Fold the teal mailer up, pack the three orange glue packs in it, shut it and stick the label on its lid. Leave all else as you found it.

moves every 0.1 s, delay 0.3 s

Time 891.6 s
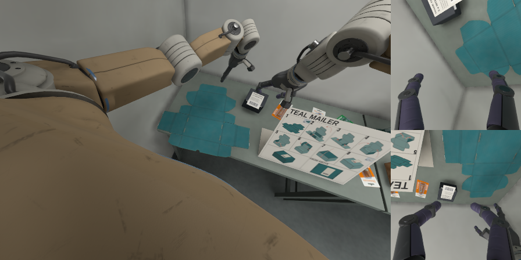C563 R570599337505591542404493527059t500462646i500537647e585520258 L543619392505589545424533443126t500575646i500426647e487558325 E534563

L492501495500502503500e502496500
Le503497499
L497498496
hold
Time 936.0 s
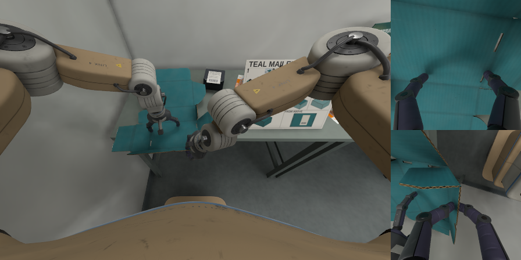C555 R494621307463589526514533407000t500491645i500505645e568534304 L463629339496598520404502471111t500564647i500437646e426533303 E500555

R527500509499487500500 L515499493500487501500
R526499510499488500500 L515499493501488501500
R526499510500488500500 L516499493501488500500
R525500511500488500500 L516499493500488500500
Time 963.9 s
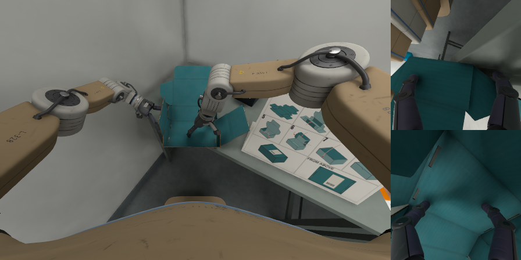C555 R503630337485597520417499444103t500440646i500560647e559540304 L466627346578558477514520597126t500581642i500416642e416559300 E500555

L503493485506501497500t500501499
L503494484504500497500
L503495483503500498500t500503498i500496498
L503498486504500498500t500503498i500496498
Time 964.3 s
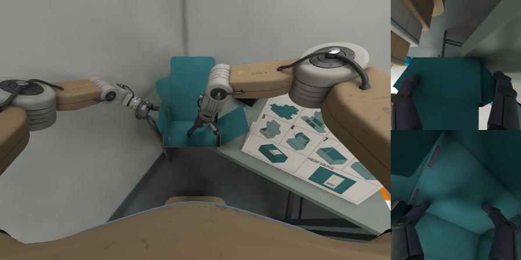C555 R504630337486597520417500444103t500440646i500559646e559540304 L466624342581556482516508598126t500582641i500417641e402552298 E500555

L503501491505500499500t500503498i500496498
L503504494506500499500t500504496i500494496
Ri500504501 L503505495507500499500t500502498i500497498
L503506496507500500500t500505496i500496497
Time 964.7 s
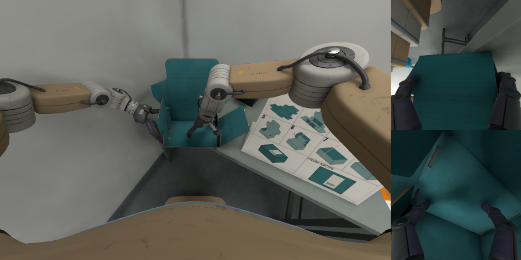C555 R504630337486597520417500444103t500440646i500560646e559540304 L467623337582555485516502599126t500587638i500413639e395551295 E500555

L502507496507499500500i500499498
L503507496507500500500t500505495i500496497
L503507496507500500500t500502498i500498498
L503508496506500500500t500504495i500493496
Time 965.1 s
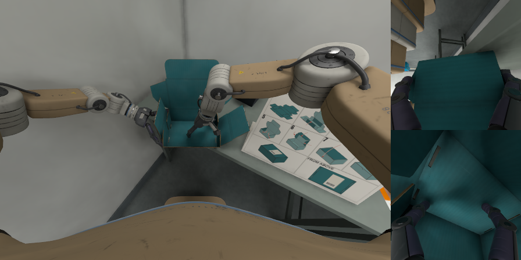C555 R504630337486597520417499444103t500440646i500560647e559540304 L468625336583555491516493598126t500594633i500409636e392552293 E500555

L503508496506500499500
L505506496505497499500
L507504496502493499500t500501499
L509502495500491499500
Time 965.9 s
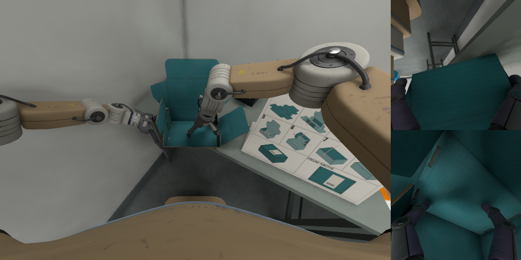C555 R504630337486597520417499444103t500440646i500560647e559540304 L471629335584553507505480598126t500600626i500402631e387556289 E500555

L500491499492499501500i500506504
Ri500504500 L499492499492499501500i500503502
L499494500493500501500
L498495500495500500500t500496503i500504502
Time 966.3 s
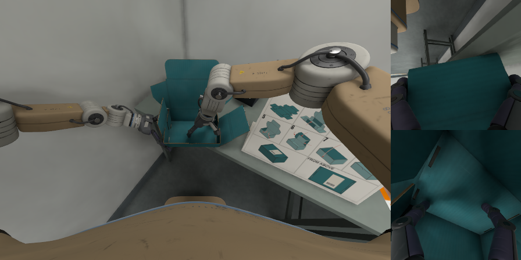C555 R504630337486597520417499444103t500440646i500559647e559540304 L472627335584553508500486599126t500599628i500406634e387555289 E500555

L497496500496500500500
Ri500504499 L498497500497500500500i500504503
L500498499498500501500t500496504i500505503
Lt500495504i500506504
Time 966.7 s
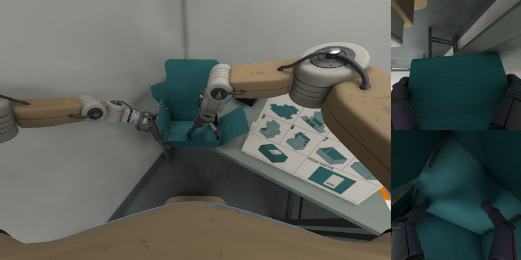C555 R504630337486597520417499444103t500440646i500560647e559540304 L470625335584554503499495600126t500596631i500408635e387554289 E500555

Lt500493505i500509504
Lt500492505i500510505
Rt500500501 Lt500492505i500510505
Ri500504501 Lt500491506i500510505
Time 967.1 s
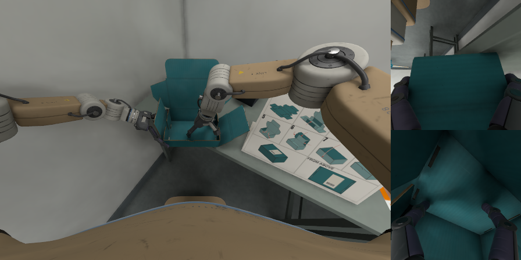C555 R504630337486597520417500444103t500440646i500560646e559540304 L470625335584554502499497600126t500595632i500410636e387553290 E500555

Li500511505
Lt500491506i500512506
hold
Lt500490505i500513506
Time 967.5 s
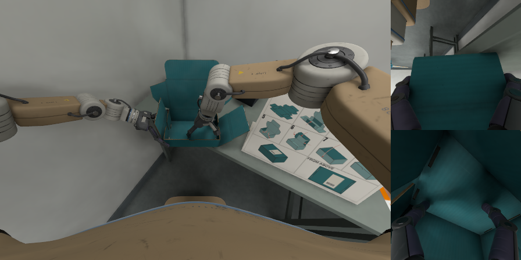C555 R504630337486597521417500444103t500440646i500559646e559540304 L470625335584554502499497600126t500592634i500413638e387553290 E500555

Lt500489506i500515507
Rt500500499
Lt500490506i500517507
Lt500489506i500518507
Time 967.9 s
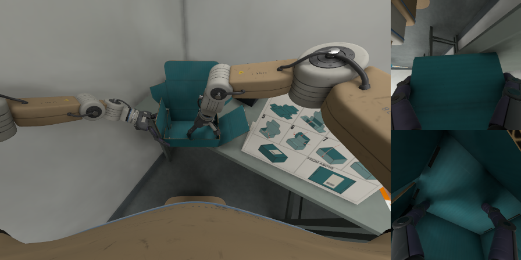C555 R504630337486597520417500444103t500440647i500559647e559540304 L470625335584554503499497600126t500590635i500416639e387553290 E500555

Lt500488506i500519507
Rt500500501 Lt500487506i500520507
Li500521508
Lt500488506i500521508
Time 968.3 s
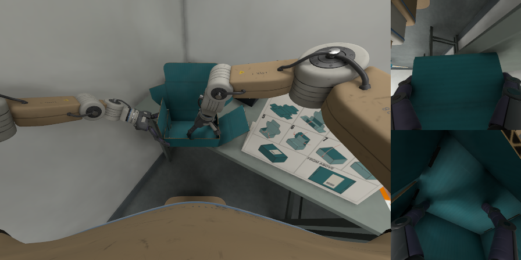C555 R504630338485597520417499444103t500440645i500560647e559540304 L470625335584554503499497600126t500588636i500419640e387553290 E500555

Rt500499501i500506500
R501505498t500497501i500508500 L502500500
R501499498t500498501i500507500 L501500499
R502485496t500497500i500506499
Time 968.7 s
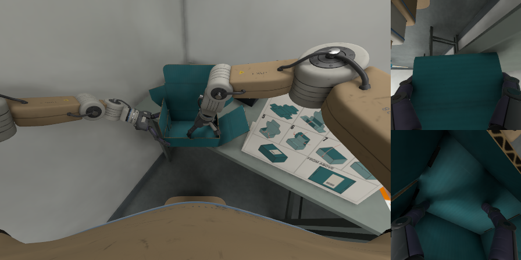C555 R504630338486597520417499444103t500440646i500560647e559540304 L470625335584554502499497600126t500586637i500420641e387553290 E500555

R504465493t500499500i500505499 L501500499
R506451490t500503499i500497500
R506448490501499501500t500505499i500493500
R510455485503496503500i500488500
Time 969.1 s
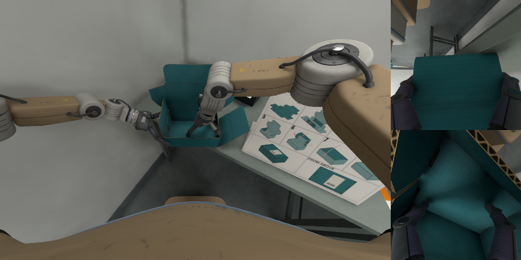C555 R504624336486597520417500444113t500437647i500567646e561536304 L470624334584554502499497600126t500586637i500421641e387553289 E500555

R517464477505492506500t500503500i500494500
R525479470507490508500t500500501i500498501e551488494
R530494464507490508500t500506501i500488501e555499492
R532503459507490508500t500502500i500495500
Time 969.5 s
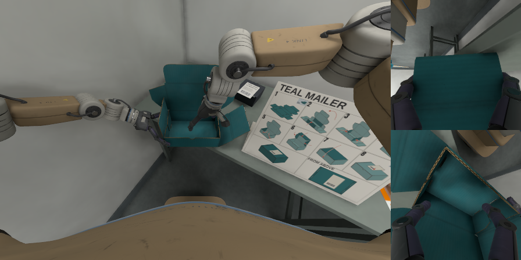C555 R508606330481595524420499440099t500442646i500558646e572525303 L470624334584554502499497600126t500586637i500421641e387553289 E500555

R533506458507489509500t500505500i500499500
R533507459504488509500t500507500i500490500 Li500521507
R532508461499486509500t500502500i500495500
R529517469501486510500t500508499i500490499
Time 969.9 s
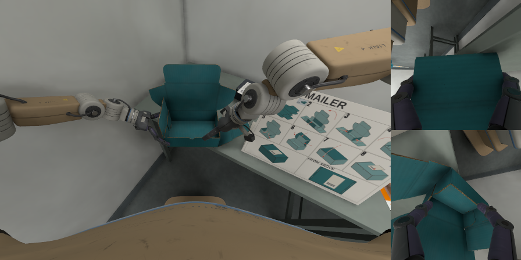C555 R520605315465589531430498428090t500446646i500552647e595527298 L469624334584554502499497600126t500587637i500421641e387553289 E500555

R525531480507488511500t500508499i500496499
R519537496511492510500t500508500i500496500
R513533511512496506500t500502500
R506523521510499503500t500504500i500485499
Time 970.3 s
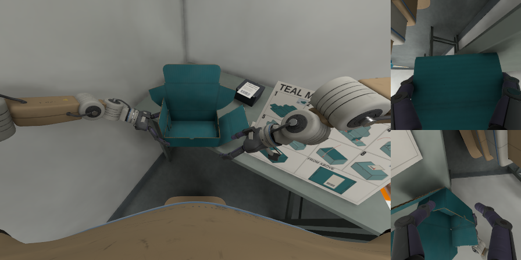C555 R531613303448581526445492417073t500455646i500544646e621543282 L469624334584555502499497600126t500587637i500421641e386553289 E500555

R499510524t500504500i500495500 L499500499
R496496520502496500500t500505500i500495500e493493511
R496484511500489499500t500505500i500497500e494483512
R497474506499484497500t500505500i500495500
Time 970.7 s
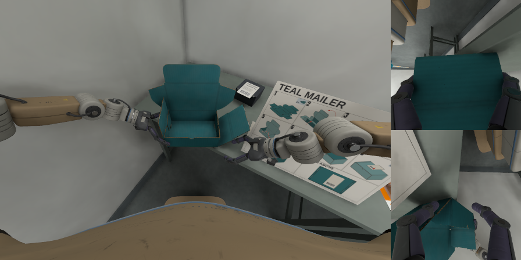C555 R534623310443574534449500414058t500460646i500535646e626554274 L469624335584555502499498600126t500587637i500421641e386553289 E500555

R497468504498483495500t500505500i500495500
R495464506497482493500t500505500i500495500
R491462508497482491500t500505500
R487464512498482490500t500503499i500496499 Lt500489505i500521507
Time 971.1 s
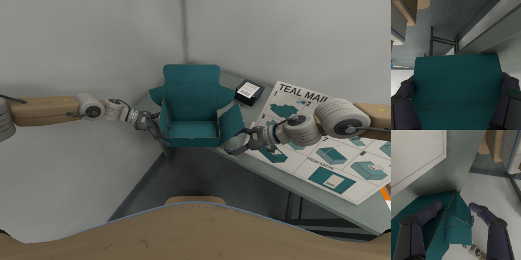C555 R532614313440577522466500406049t500466646i500532646e624545278 L469624334584555502499497600126t500587637i500421641e386553289 E500555

R484468515499482491500t500509498i500487497
R486476523499485493500t500515496i500477493
R490485533499491494500t500516496i500477493
R490494537500496498500t500494502i500510503
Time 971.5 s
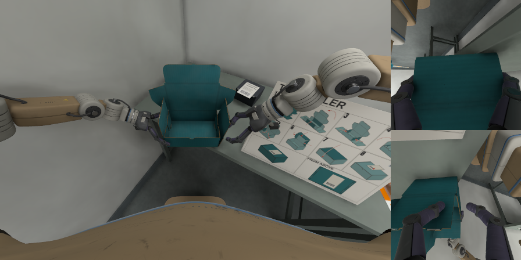C555 R528601318447584505491500400037t500472645i500526646e614533288 L469624334584555502499497600126t500587637i500421641e386553289 E500555

R486499536501499502500t500486504
R483504524501500501500t500483504
R479507511501500496500t500489502e468496513
R479509501501500492500
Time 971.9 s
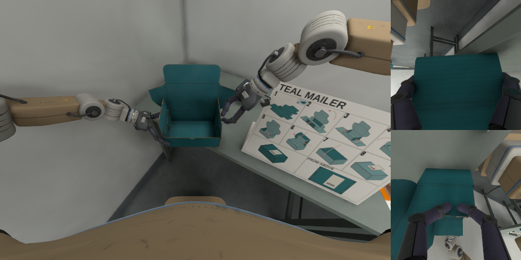C555 R524597332449586499500499400028t500476645i500520645e601529296 L469624334584555502499498600126t500587637i500422641e386553289 E500555

R480511499501501490500
R482513498500501489500t500499500i500498500
R482513499500500489500t500508498i500491498
R482514499501500490500t500514496i500484495
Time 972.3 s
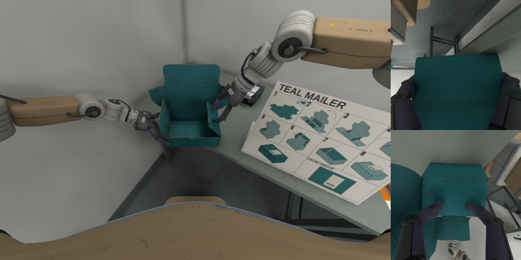C555 R516601335457590500500500400045t500466647i500528647e588527301 L469625334584555502499498600126t500587637i500422642e386553289 E500555

R484517498501500490500t500518495i500479492
R487520498500500490500t500499501i500508502
R491521498500500489500t500493503
R496513498t500489504
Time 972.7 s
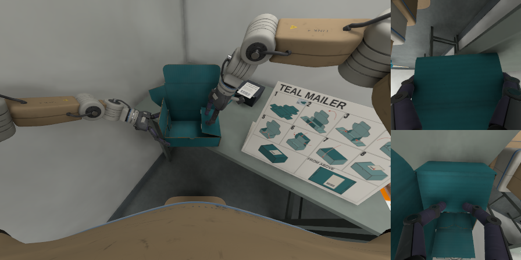C555 R509608335471596500500500400019t500478643i500514642e572527303 L469625334584554502499498600126t500587637i500422642e387553289 E500555

Rt500492502
Rt500494501
R502499499t500496501
hold
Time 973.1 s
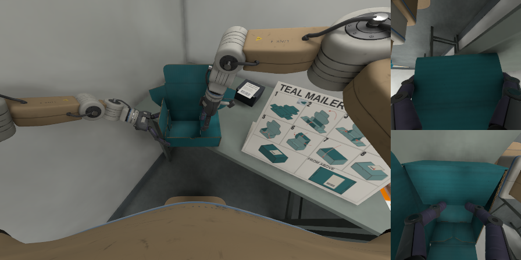C555 R507614335480598500500500400039t500471646i500527647e563529303 L470625334584554502499498600126t500587637i500422642e387553289 E500555

Rt500499500 L501498499
Rt500501500
hold
Rt500502500
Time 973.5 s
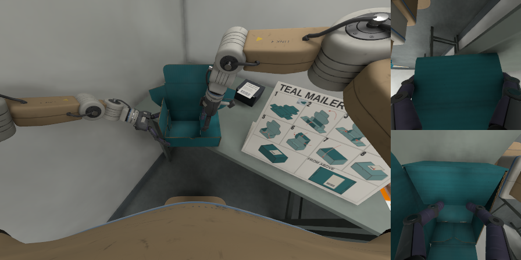C555 R507614335480598500500500400043t500468647i500528647e563529303 L470624334584555502499498600126t500587637i500422642e387553289 E500555

hold
Rt500501499i500502500
L501499499
R502501498500500499500t500502499i500500499
R502502498 L500499499
R501503498500500498500i500500501
R501509498500500495500t500502500i500497500
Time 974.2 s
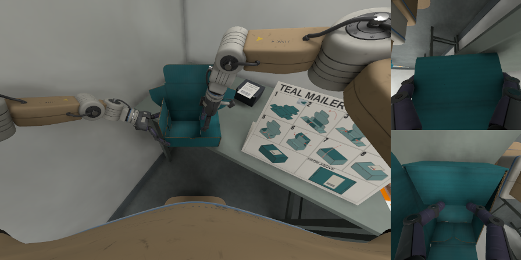C555 R507614335481598500500500400041t500470646i500528646e562529303 L470625334584554502499498600126t500587637i500422642e387553289 E500555

R502516498500500491500t500506499i500491499
R505520499500500489500t500509498i500487497
R509519498500500488500t500499500i500503500
R514517498500500490500t500496501i500507501
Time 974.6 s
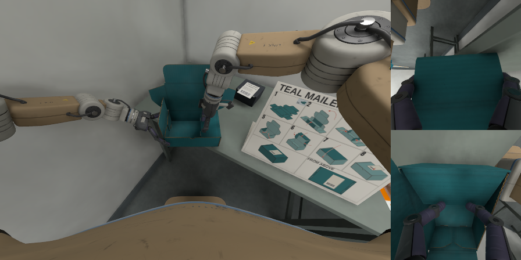C555 R507618335488599500500500400036t500472646i500525646e557530303 L469625334584555502499498600126t500587637i500422642e387553289 E500555

R516513498501500492500t500494502
R511506499t500495502
R504501499501500498500t500496501
hold
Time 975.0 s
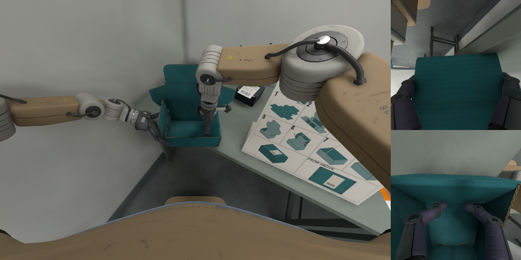C555 R512625335502600500500500400036t500473646i500526646e549534301 L470625334584555502499498600126t500587637i500422642e387553289 E500555

R501499498t500497500
Rt500498500
hold
Rt500497500i500502500
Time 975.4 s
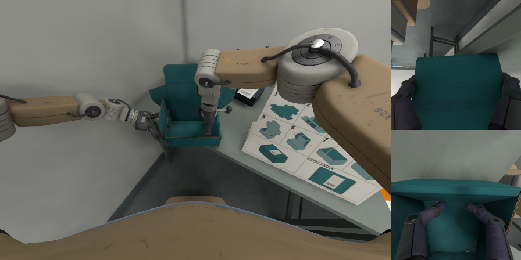C555 R513626335504600501500501400041t500470646i500527646e548534301 L469625334584555502499498600126t500587637i500422642e387553289 E500555

R503500499
R504500499t500501500i500500501
R504501499500500499500t500502500i500499500
R503503498501500499500t500501500i500501500
R501508497
R500511498502500500500t500497500i500503500
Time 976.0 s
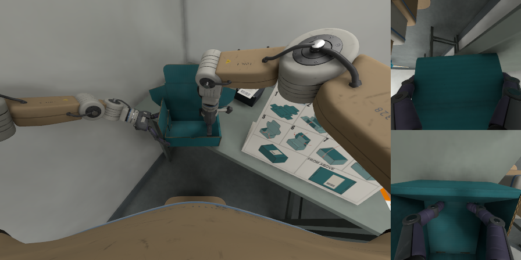C555 R513626335504600501500501400042t500470646i500528647e548535301 L469625334584555502499498600126t500587637i500422642e387553289 E500555

R499513498i500503500
R499510498t500497500
R500506498501500501500
Ri500503502
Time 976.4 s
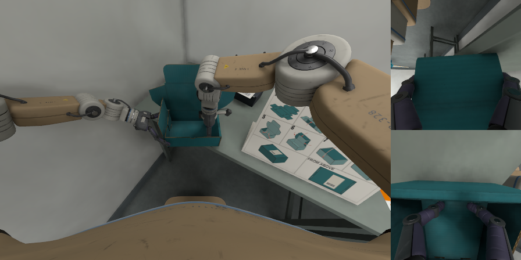C555 R513630335505600503501503400045t500468646i500530646e548537301 L469625334584555502499498600126t500587637i500422642e387553289 E500555

R500505499i500503503
Ri500504503
Lt500494503i500510504
Ri500505504 Lt500500499i500500501
